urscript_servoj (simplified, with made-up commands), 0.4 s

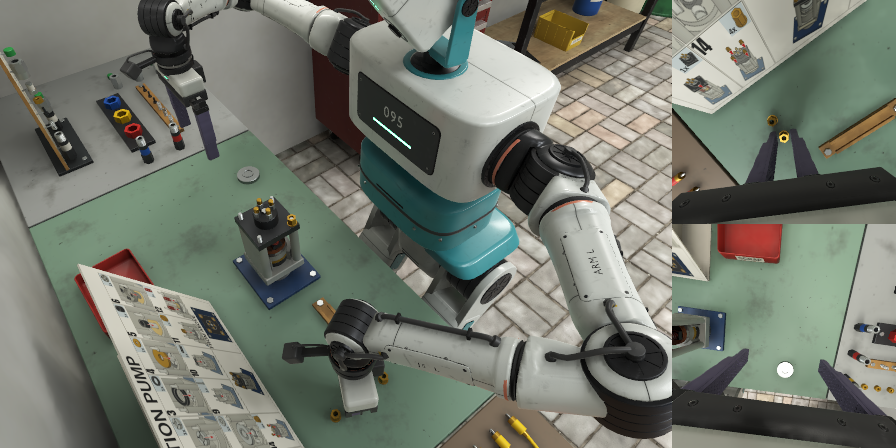R joints 118 75 -102 114 -77 101 -142, 378 -361 192, 0 0 -100, 4 -100 0, 128. L joints 104 52 -119 116 90 -70 37, 401 237 22, 0 0 -100, -41 -91 0, 24. Torso joints 340. Base. Camera 574 458 815, -36 -54 -76, -82 57 -1
right: servoj([2.0627, 1.3052, -1.7741, 1.9908, -1.3378, 1.7642, -2.4820])
right: rq_move(0)
left: servoj([1.8141, 0.9124, -2.0835, 2.0235, 1.5714, -1.2202, 0.6461])
left: rq_move(207)
set_torso([0.340])
set_base([0.000, 0.000, 0.0000])

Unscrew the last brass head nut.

left: servoj([1.9188, 0.8542, -1.9835, 2.0695, 1.7077, -1.3359, 0.1059])
set_base([0.000, 0.000, 0.0001])
